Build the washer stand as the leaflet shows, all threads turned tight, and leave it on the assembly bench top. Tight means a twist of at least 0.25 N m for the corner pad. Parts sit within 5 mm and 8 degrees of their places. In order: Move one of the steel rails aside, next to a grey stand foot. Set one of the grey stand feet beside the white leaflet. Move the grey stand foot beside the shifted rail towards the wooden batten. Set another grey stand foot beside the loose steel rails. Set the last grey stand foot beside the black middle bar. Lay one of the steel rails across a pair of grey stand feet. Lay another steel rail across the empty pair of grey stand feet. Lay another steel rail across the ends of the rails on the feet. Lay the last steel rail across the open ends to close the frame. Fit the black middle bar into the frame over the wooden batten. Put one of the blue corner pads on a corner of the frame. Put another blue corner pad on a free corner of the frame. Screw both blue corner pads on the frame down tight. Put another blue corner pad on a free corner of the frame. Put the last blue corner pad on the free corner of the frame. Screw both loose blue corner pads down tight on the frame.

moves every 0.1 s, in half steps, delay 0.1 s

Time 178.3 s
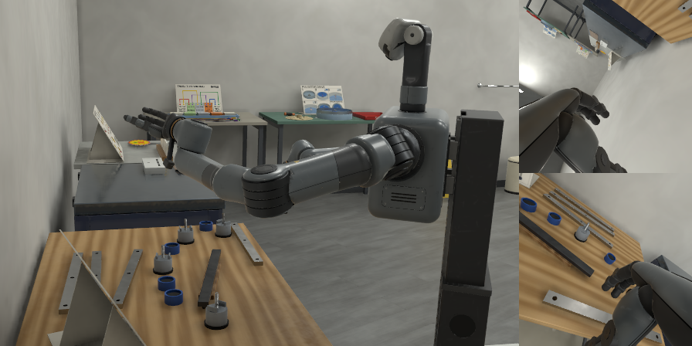C513 R515636723501600502400501501076t517501623i528593625m506593624r483593621e628582729 L420555632404479518486481403076t517500623i528407625m506407625r483407621e507570527

L512634441509488424500
L532634444506490425500
L548628446506490427500
L558630448506488427500
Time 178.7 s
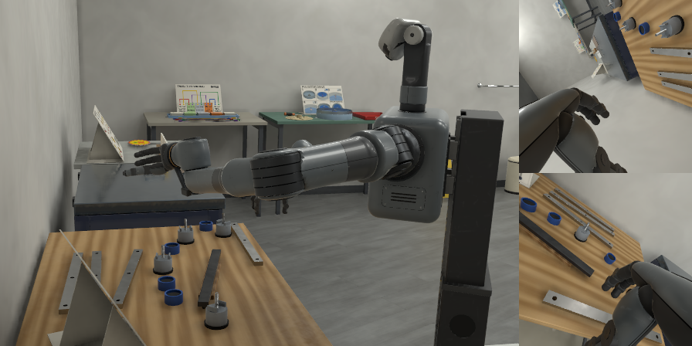C513 R515636723501600502400501501076t517501623i528593625m506593624r483593621e628582729 L423586619406532510488496401076t517500623i528407625m506407625r483407621e511560518

L566624450506488427500
L580616452502490426500
L590602454499494430500
L588578460498496440500
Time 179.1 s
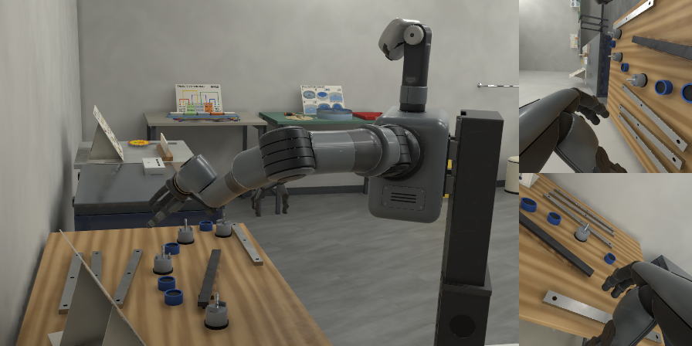C513 R515636723501600502400501501076t517501623i528593625m506593624r483593621e628582729 L440613608434575505495503400076t517500623i528407625m506407625r483407621e515549513

L578556468497496452500
L572546475496498458500
L570546476494498457500e499468512
L571550479495498455500e498506500
